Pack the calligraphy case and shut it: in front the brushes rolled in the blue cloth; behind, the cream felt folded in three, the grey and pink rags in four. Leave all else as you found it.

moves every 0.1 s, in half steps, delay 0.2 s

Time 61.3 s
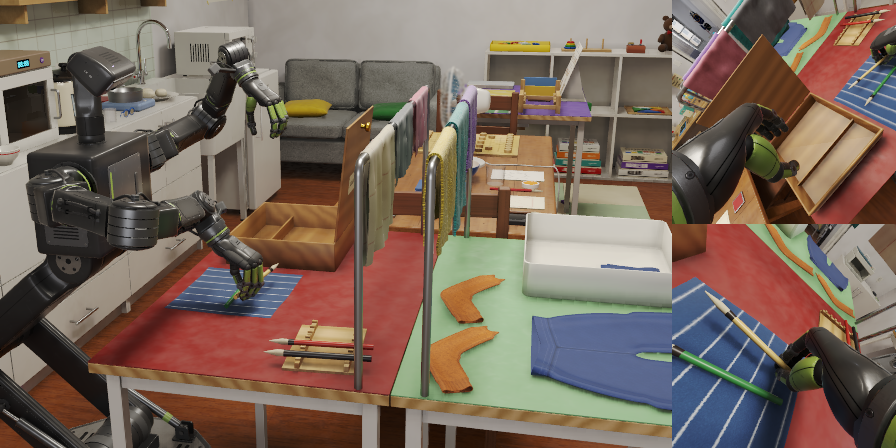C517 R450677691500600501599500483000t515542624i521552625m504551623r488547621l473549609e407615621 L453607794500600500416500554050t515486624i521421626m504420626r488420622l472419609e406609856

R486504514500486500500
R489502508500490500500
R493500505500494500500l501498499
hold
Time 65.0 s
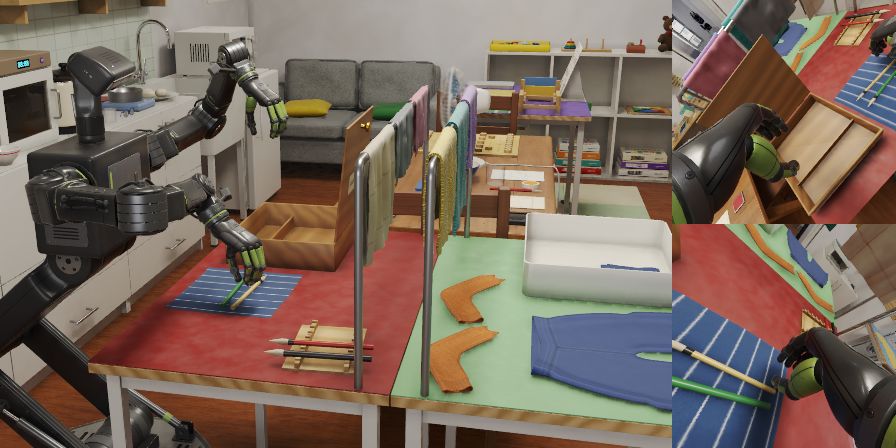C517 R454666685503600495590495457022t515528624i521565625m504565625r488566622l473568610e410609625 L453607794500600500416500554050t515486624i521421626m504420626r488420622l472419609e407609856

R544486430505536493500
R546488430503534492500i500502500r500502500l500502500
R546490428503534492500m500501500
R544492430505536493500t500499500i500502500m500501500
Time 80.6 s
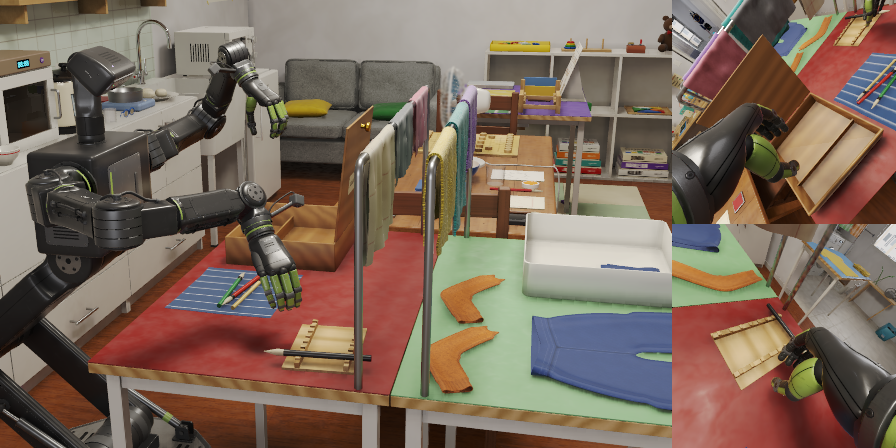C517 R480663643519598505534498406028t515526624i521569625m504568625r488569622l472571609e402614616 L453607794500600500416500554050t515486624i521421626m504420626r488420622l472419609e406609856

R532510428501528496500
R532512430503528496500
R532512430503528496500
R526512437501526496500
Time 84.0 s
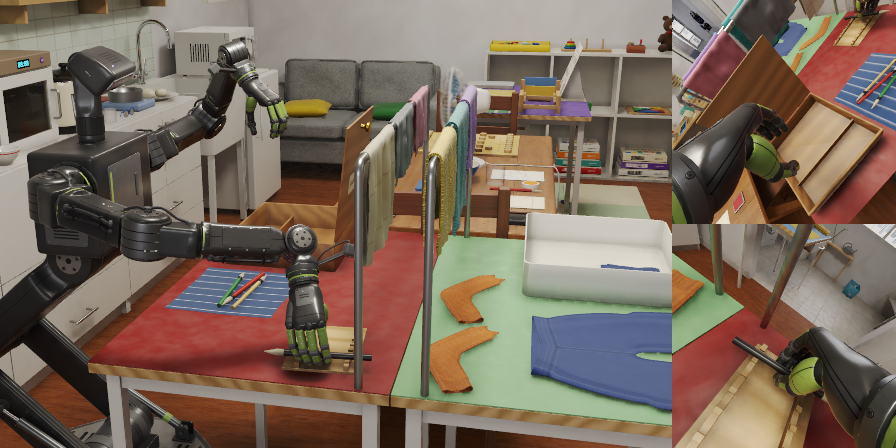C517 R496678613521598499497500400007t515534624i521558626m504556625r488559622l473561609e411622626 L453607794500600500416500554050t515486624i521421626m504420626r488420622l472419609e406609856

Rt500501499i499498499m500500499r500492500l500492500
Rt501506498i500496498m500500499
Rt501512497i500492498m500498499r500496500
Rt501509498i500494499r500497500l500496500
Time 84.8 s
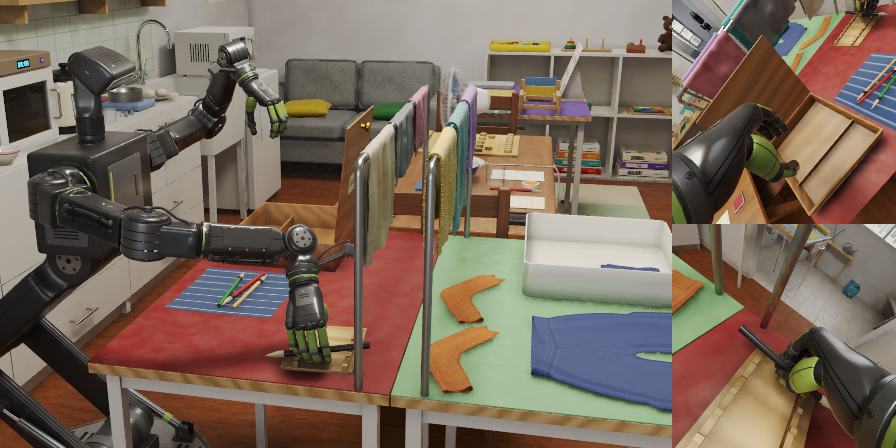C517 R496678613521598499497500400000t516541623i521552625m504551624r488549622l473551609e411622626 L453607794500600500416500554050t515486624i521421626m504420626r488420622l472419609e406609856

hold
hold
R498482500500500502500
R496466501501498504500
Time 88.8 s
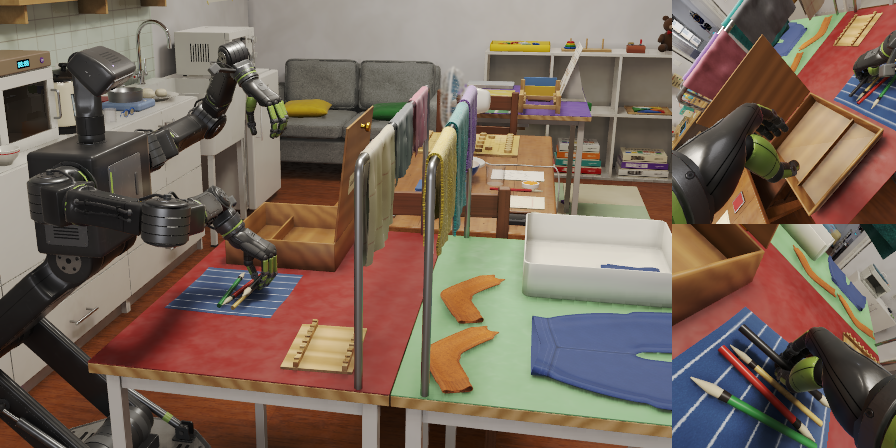C517 R457679710500600502600500490000t516542623i522552625m504549624r488547621l473552609e419619636 L453607794500600500416500554050t515486624i521421626m504420626r488420622l472419609e406609856

Rt501510496
hold
R498498498i499492497
R496502497498500500500
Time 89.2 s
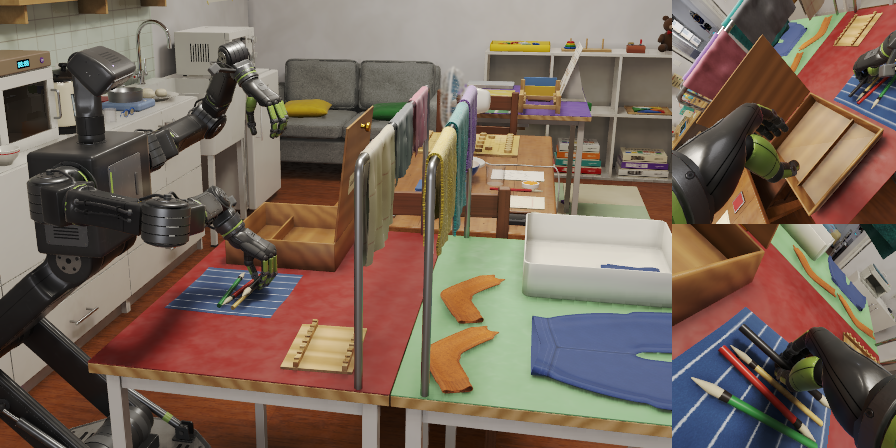C517 R457679710500600502600500490000t516542623i522553625m504549624r488547621l473552609e419619636 L453607794500600500416500554050t515486624i521421626m504420626r488420622l472419609e406609856

R496504497
R496504497
R496502497498500500500
R496502497
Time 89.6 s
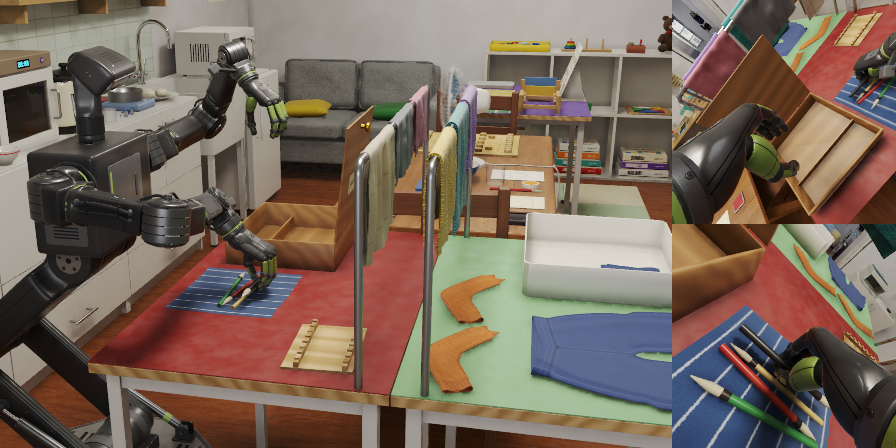C517 R457680710500600501600500490000t516542623i522553625m504549624r488547621l473552609e419619636 L453607794500600500416500554050t515486624i521421626m504420626r488420622l472419609e406609856

R498502500
hold
hold
R498498498
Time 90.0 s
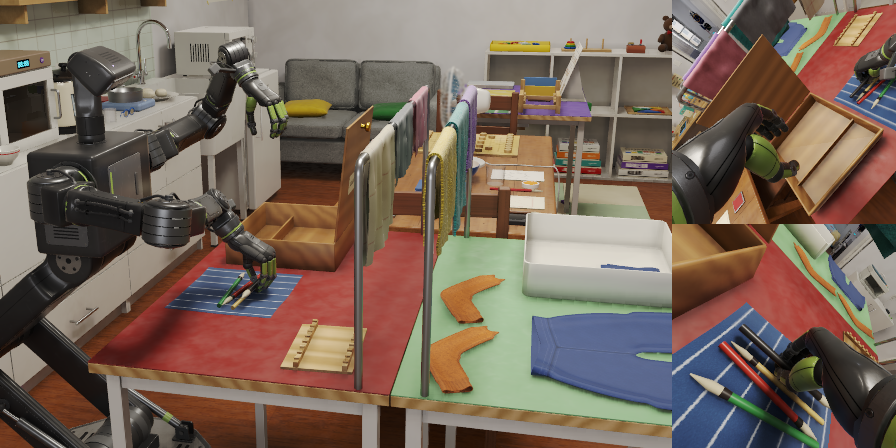C517 R457681710500600500600500490000t516542623i522553625m504549624r488547621l473552609e419620637 L453607794500600500416500554050t515486624i521421626m504420626r488420622l472419609e406609856

hold
Rt501505498i499496499
Rt501500500i500499500m500499500l500500501
Rt500498500i500502500m500502500r500502500l500502500
Rt500496500i500504499m500505500r500505500l501503500
Rt499491500i500510500m500513501r500512500l500511500
Rt499490501m500512501l498511500
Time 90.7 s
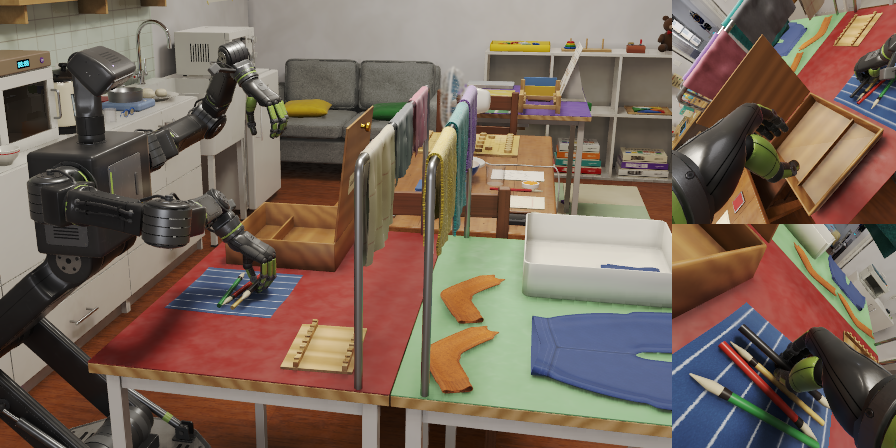C517 R457681710500600500600500490000t517540623i522554625m504549623r488548621l474553609e419620637 L453607794500600500416500554050t515486624i521421626m504420626r488420622l472419609e406609856

Rt499492501m500509501r500509500l499509500
Rr500506501
Rl500502500
hold
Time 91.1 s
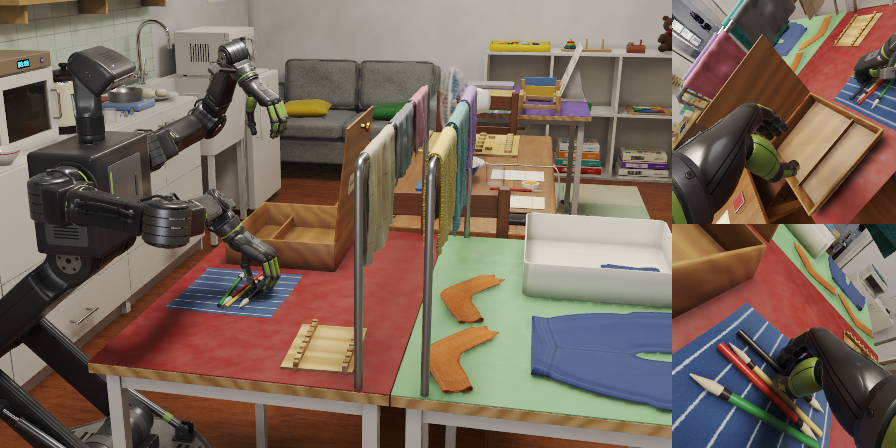C517 R457681710500600500600500490018t515530624i522563625m504562625r488561621l473564609e419620637 L453607794500600500416500554050t515486624i521421626m504420626r488420622l472419609e406609856

Rm500500501r500501500
hold
hold
R498490500
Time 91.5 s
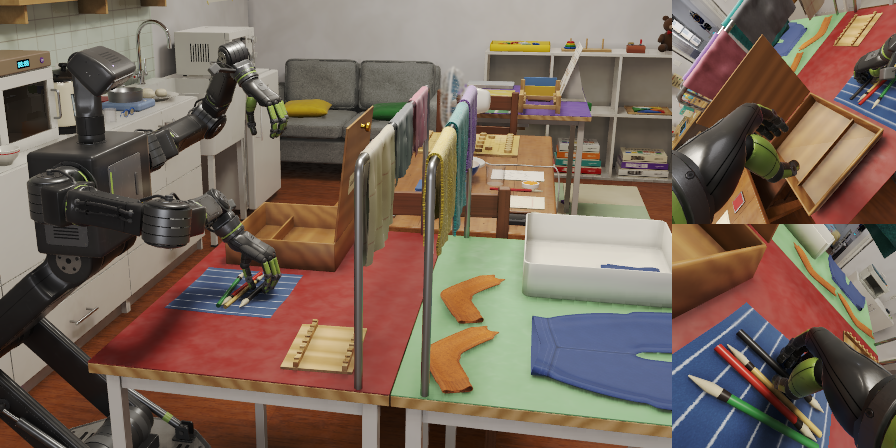C517 R457681710500600500600500490019t515529624i522564625m504563625r488563622l473566609e419620637 L453607794500600500416500554050t515486624i521421626m504420626r488420622l472419609e406609856

R498482500t500501500i499500500
R498476500
R496476497t500495500i500506500m500507500r500507500l500506500
R494480497500502500500t500490500i500509500m500510500r500510500l500510500e500482500
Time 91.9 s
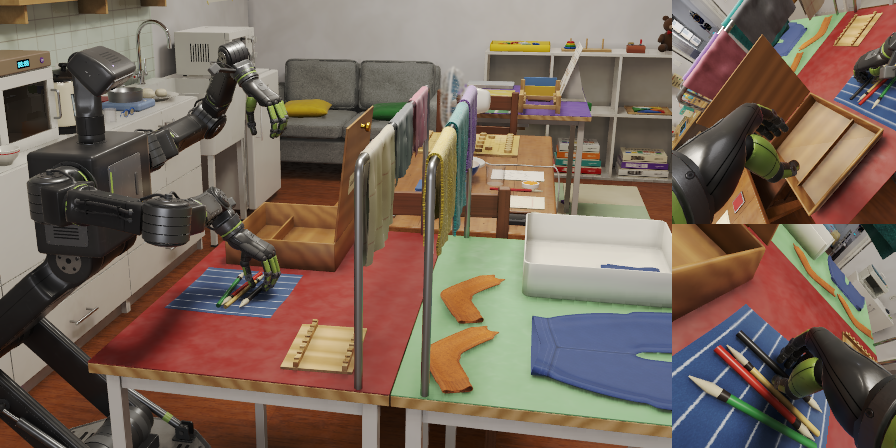C517 R457678710500600500600500490019t515530624i521564625m504563626r488564622l473566609e419618637 L453607794500600500416500554050t515486624i521421626m504420626r488420622l472419609e406609856

R492484499500506498500t500495500i500505500m500505500r500505500l500505500
R484490499500508500500t500487500i500513500m500513500r500512500l500513500
R476494500500510500500t500495500i500505500m500505500r500504500l500507500
R472494499500510500500t500485500i500515500m500515500r500514500l500514499
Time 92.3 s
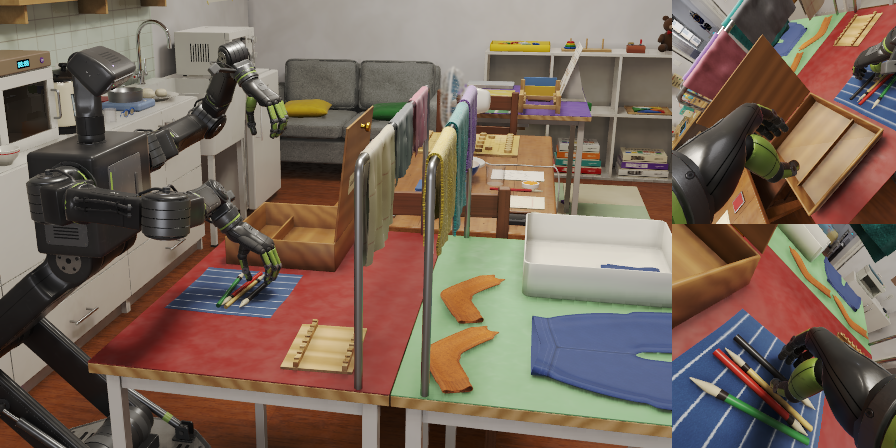C517 R455675710501600500599499487033t515523624i521571626m504571626r487572622l473574610e419615637 L453607794500600500416500554050t515486624i521421626m504420626r488420622l472419609e406609856

R472496499500508500500t500496500i500503500m500503500r500503500l500503499
R476498500t500486500i500513500m500513500r500514499l500511498
R482498501500504500500t500479499i500520499m500521499r500522499l499516494
Rt500478498i500521498m500522499r500519500l499517493
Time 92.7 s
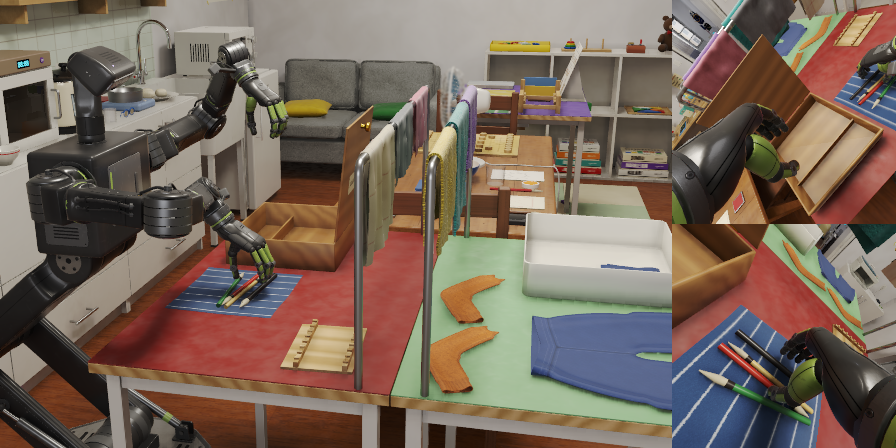C517 R449674710500600500598500481060t515510625i521584626m504584626r487584622l473587609e420615638 L453607794500600500416500554050t515486624i521421626m504420626r488420622l472419609e406609856

R496498499t500486498i500512498
Ri500504499r500505500
Ri500502500
hold
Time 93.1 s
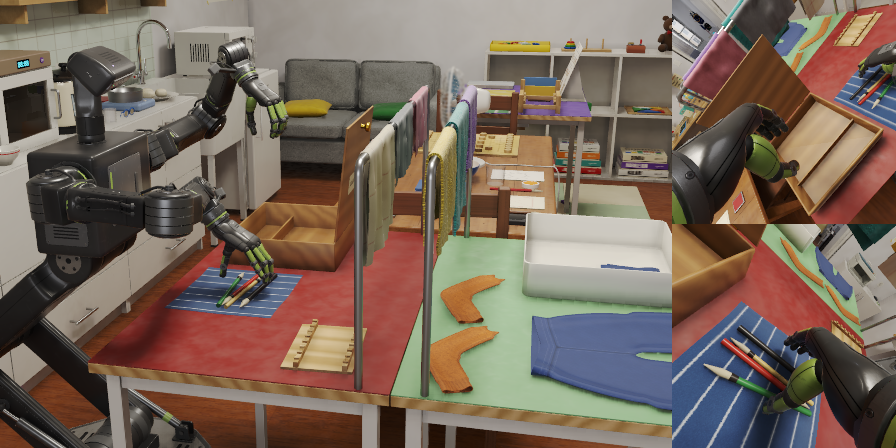C517 R448674710500600500598500480096t515488623i521605624m504606625r487603622l472601604e420615639 L453607794500600500416500554050t515486624i521421626m504420626r488420622l472419609e406609856

hold
hold
hold
hold
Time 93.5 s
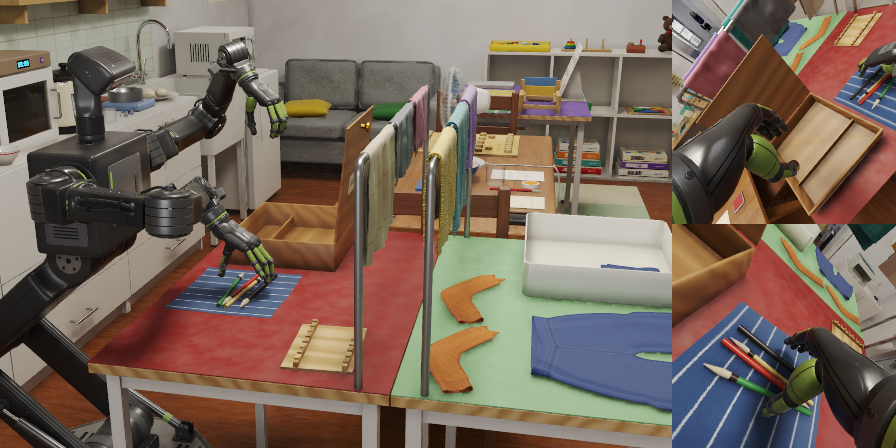C517 R448674710500600500598500480096t515487623i521605624m504606625r487607622l472603603e420615639 L453607794500600500416500554050t515486624i521421626m504420626r488420622l472419609e406609856

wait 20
R498504500500498500500
R496508499
R496514499500496500500
R496518499500494500500
R494518499500494500500
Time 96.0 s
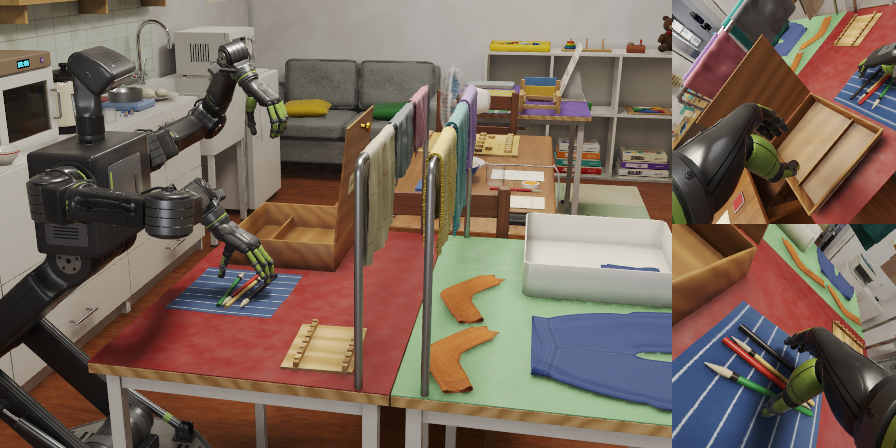C517 R448675710500600500598500481096t515487623i521605624m504606625r487607622l472603603e420616639 L453607794500600500416500554050t515486624i521421626m504420626r488420622l472419609e406609856

R496514499
R496512499500498500500
R496508499500498500500
hold
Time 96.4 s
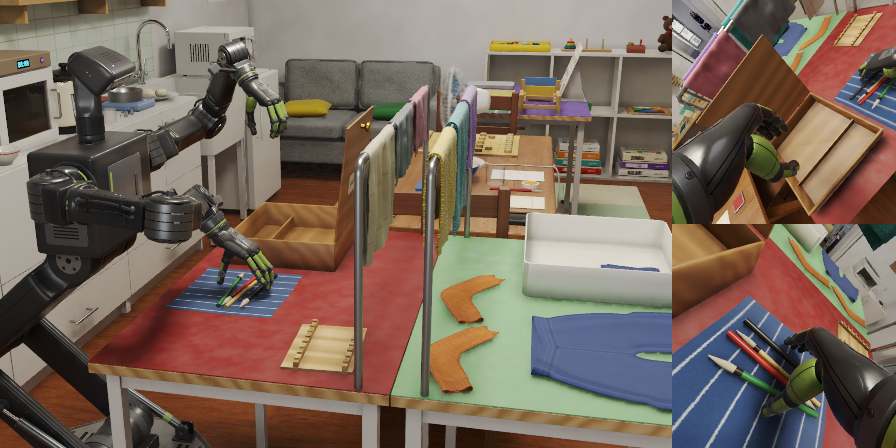C517 R447680711500600500599500485096t515487623i521605624m504606625r487607622l472603603e420618638 L453607794500600500416500554050t515486624i521421626m504420626r488420622l472419609e406609856

hold
hold
Rt500514502i500492501m500491500r500492500l500493504
Rt500518502i500488501m500487500r500488500l500490505
Rt500516501i500490500m500487500r500489500l500490505
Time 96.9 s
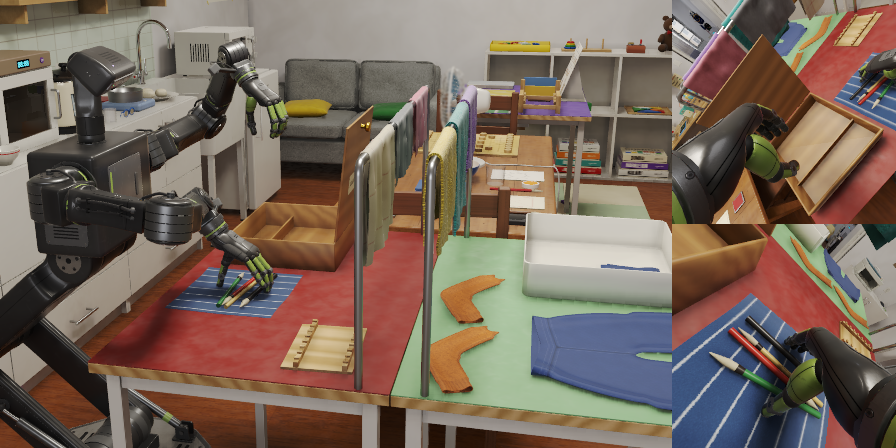C517 R447680711500600500599500485096t515490623i521603625m504604625r487605622l472601604e420619638 L453607794500600500416500554050t515486624i521421626m504420626r488420622l472419609e406609856

Rt500511500i500494499m500488501r500489500l500489503
Rt500511500i500492499m500488500r500489500l500489502
Rt500512500i500489500m500488500r500489500l500488500
Rt500505500i500490500m500489500r500489500l500496500
